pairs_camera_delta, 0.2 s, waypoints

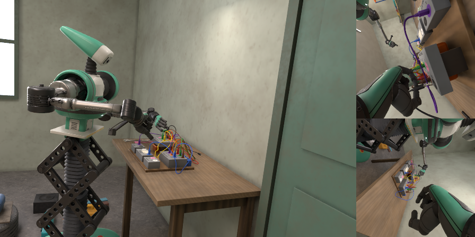R -116 80 1218, 58 67 46, -37 -29 88, 10, tips 17 30 106, 17 65 108, 6 43 74, -10 40 66, -21 39 60. L -63 80 1908, 84 49 -21, 29 -8 95, 0, tips 18 -35 106, 23 -55 108, 6 -45 62, -10 -44 56, -22 -42 51. Base. Camera 545, 9 -98 -16

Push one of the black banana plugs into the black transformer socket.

R: position x=+0 y=+0 z=+0 grip=+1 thumb thumb_x=+0 thumb_y=-1 thumb_z=+0 index index_x=+0 index_y=+0 index_z=-1 middle middle_x=+0 middle_y=+0 middle_z=+0 ring ring_x=+0 ring_y=+0 ring_z=-1 little little_x=+0 little_y=+0 little_z=+0 | L: position x=+0 y=+9 z=+0 rotation rx=+0.0 ry=+0.0 rz=-0.1 grip=+1 thumb thumb_x=+4 thumb_y=-12 thumb_z=-7 index index_x=-1 index_y=+11 index_z=-8 middle middle_x=+0 middle_y=+0 middle_z=+0 ring ring_x=+0 ring_y=+0 ring_z=+0 little little_x=+0 little_y=+0 little_z=+1
